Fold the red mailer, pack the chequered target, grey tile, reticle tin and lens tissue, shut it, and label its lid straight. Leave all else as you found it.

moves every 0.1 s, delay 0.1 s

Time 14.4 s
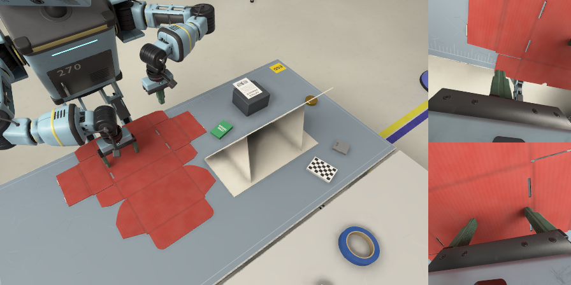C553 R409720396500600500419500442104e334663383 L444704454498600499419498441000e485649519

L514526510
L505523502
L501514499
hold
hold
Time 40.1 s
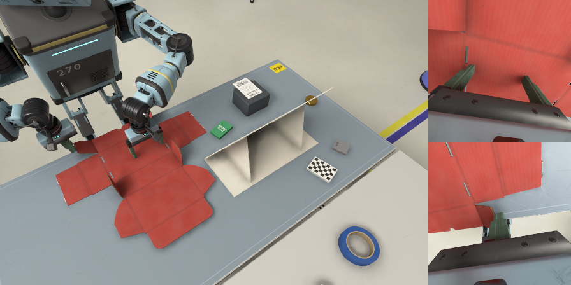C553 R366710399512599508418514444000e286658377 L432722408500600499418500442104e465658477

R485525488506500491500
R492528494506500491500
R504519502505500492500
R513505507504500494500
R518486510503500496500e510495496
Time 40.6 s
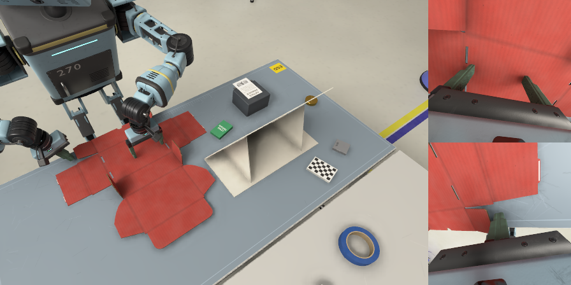C553 R362720396527595518422533447000e271664382 L432722408500600500418500442104e465658477

R521472512502500498500
R531470518501500498500
R537477523
R538487524499500501500
R537499523498500504500e552497492
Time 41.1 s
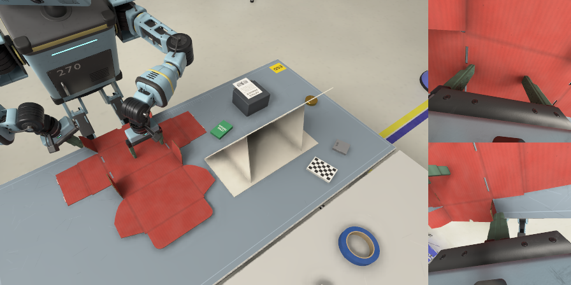C553 R375708405531593521424537447000e283661378 L432722408500600500418500442104e464658477

R534513521496500507500e556498496
R529523517493500510500
R519527512492500512500
R511525507491500512500
R505516502494500508500
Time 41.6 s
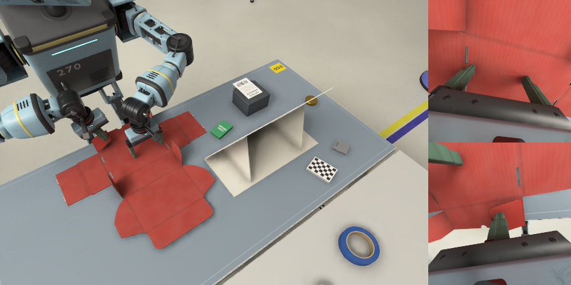C553 R391715415516598511419519444000e313661377 L432722408500600500418500442104e464658477

R501504499
R495487494
R490472491500500500500
R484462493498500502500
R480462498495500503500e491471498
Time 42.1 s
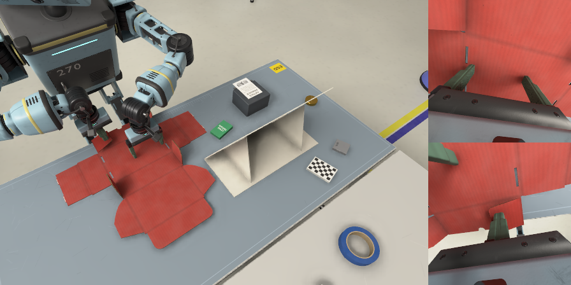C553 R389712415509599505418510444000e317658377 L432722408500600500418500442104e464658477

R474469505494500503500
R469478510495500503500
R469489513496500502500
R474497513497501501500
R485500507
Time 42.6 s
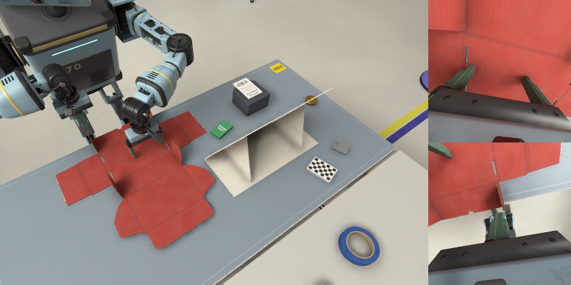C553 R374698419505600496418502443000e310647376 L432722408500600499418500442104e464658477

R496501501500500501500
hold
hold
hold
hold
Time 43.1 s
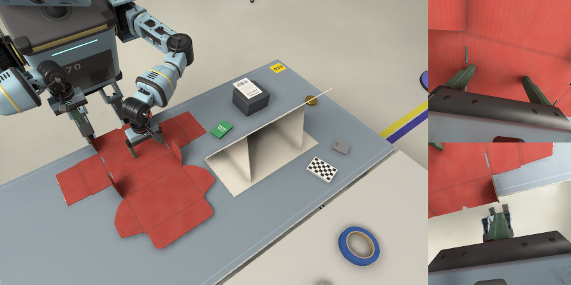C553 R370698421504600494417500444000e308646376 L432722408500600500418500442104e464658477

hold
R498516499
R496531498
R499532495
R504524492
R508506488500499500500
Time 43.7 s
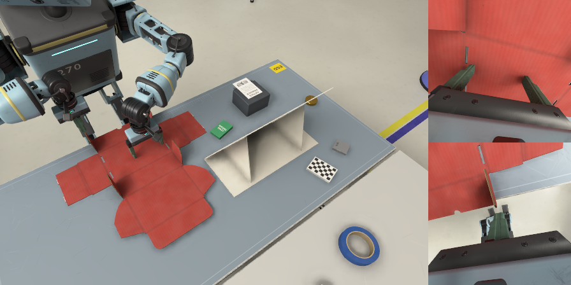C553 R370709420504600494417500444000e307652376 L432722408500600500418500442104e465658477

R511489484500498500500e499489500
R515481480
R518481476
R520485472
R521491470 L500515501
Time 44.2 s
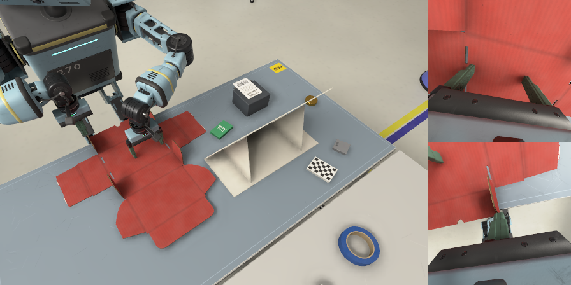C553 R376702411504600495419500442000e308649376 L432722408500600499419500442104e464658477

R522499469
R523506469
R521514471
R518519474 L502512502
R511516484500500501500 L512501506499501499500
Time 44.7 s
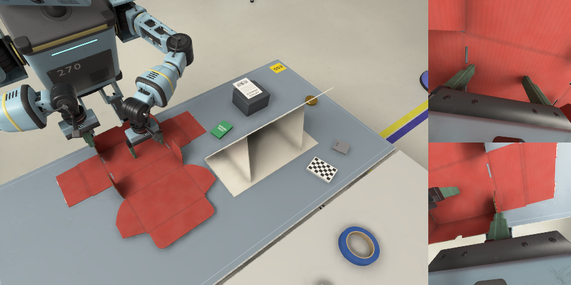C553 R387701396505600494418501442000e312650376 L432722408500600499419500442104e464658477

L525490512497502498500
L539486519495502497500e525488531
L541490521493502496500e525489535
L527499515488501492500
L510502506483500488500
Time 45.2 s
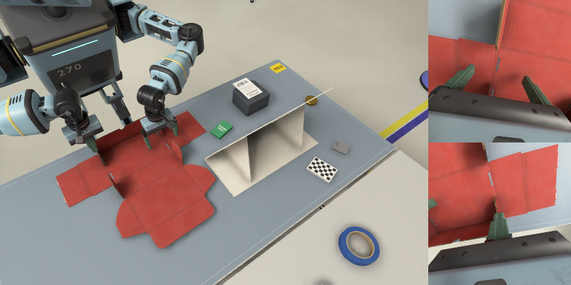C553 R389702393505600494418500442000e313651376 L448718416507599490417500444104e474654490

L500504502484500488500
L498506502487500491500
L498509502492500495500
L499511501
L500512500
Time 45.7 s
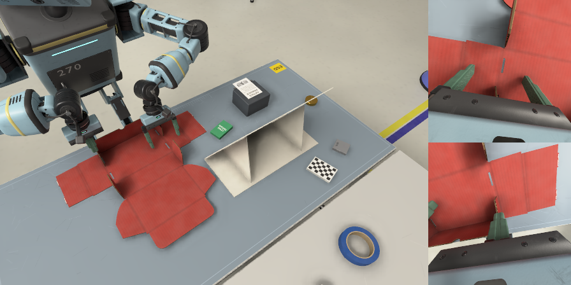C553 R390702393505600494418500442000e313651376 L448721418522592467417500444104e478656498

R500506500 L501515500
R507492490499500500500e505492501 L501516500
R516479477497500499500e508485502
R525479465496500497500e513488503
R530491457496500497500e519495504
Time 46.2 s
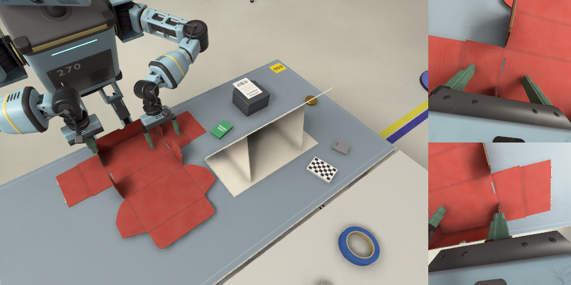C553 R394696387506599491418500442000e315647377 L448721418523591466417500444104e479657499

R532499454496500497500
R532502454496500497500
R532505455496500497500
R531506457496500497500
R527506462496500498500
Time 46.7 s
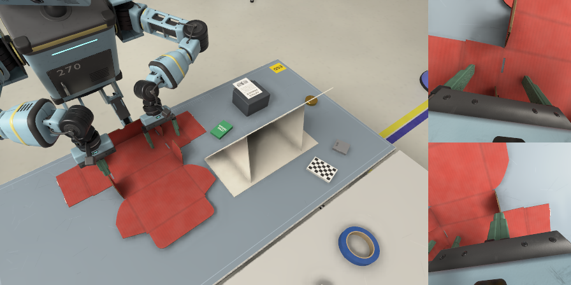C553 R411695362512598484418500442000e327648380 L448721418523591466417500444104e479657499

R523505469496500498500
R514504482
R505503493
hold
hold
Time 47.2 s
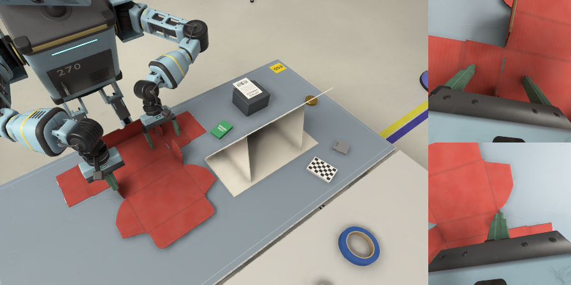C553 R418697352514597480418500442000e338649384 L448721418523591466417500444104e478657499

hold
hold
R502502498
hold
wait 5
R504516495e502504502
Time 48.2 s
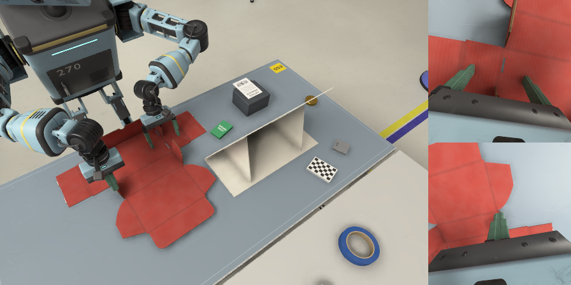C553 R418697352514597480418500442000e338650384 L448721418523591466417500444104e479657499

R506529493e507511503
R504534496e505516501
R500528500e496513499
R494508508500499499500
R489485516499498499500
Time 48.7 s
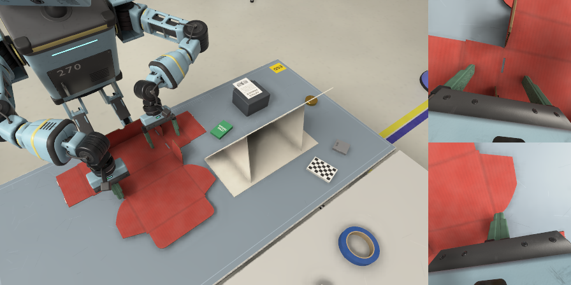C553 R419710351514597480418500442000e339655385 L448721418522591466417500444104e479657499

R485478522498498499500
R482480526499499499500
R479487530499500499500e472489491 L501516500
R477495533
R476505534500500500500
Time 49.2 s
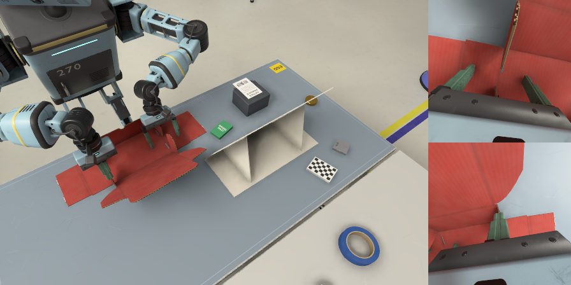C553 R409698365518595476419500441000e325649379 L448721418522591466417500445104e479657499

R478512531500500500500
R487512519
R496507505
hold
hold
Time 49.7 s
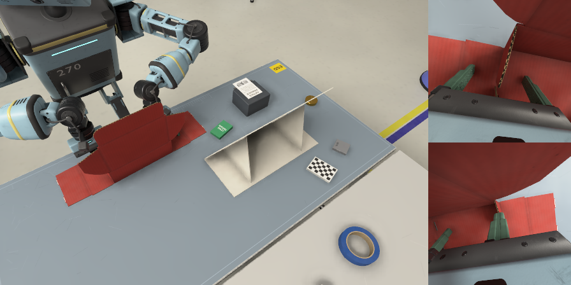C553 R401701376519595475419500441000e316650377 L448721418522591466417500445104e479657499

R501503499500500500500
hold
hold
hold
R499507502
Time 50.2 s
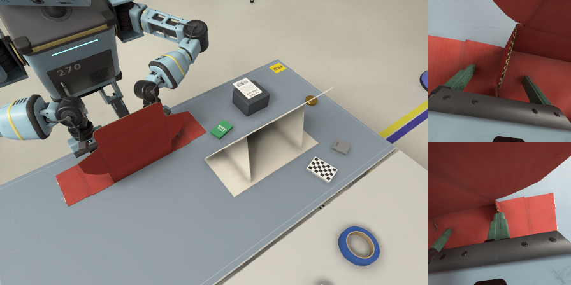C553 R401701376519595475419500441000e316650377 L448721418522591466417500445104e479657499

R496510506 L501515500502499501481
R497509504 L501512500
L501509500
L501508500501499500460
L502508500500500500460
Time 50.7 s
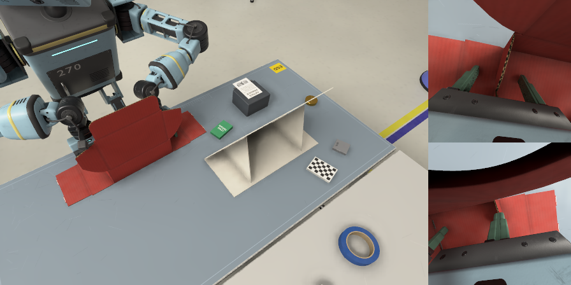C553 R400702377519595475419500441000e315650377 L448721418522592467417500444080e478657498

L502508501500500500460e500500500
L501508501501500500472
L500508500
L500508500500500500500
L500508500500500500469
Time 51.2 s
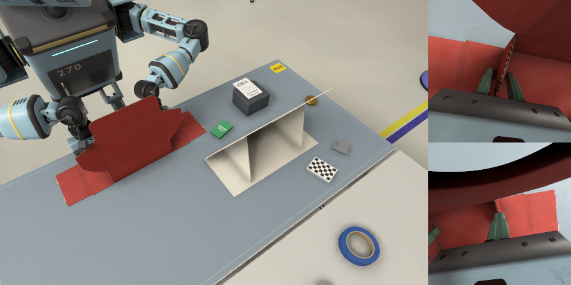C553 R400702378519595475419500441000e315650377 L448721418522592467417500444030e478656498

hold
hold
L500508501
R497499500502500502500 L500509501
R490488501503500503500e494489500 L500511501
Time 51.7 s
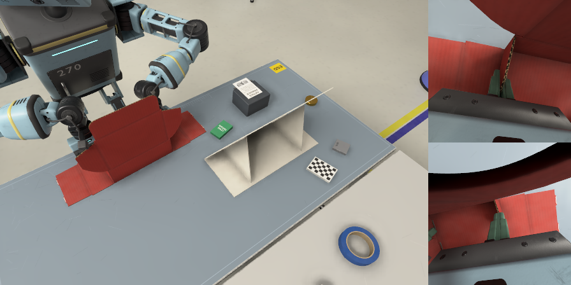C553 R400702378519595475419500441000e315650377 L448721418522592467417500444002e478656498

R479481498504501503500 L500512501
R466485493506501503500 L500513501
R459493488507500504500
R457495485507500505500
R460502483506500505500
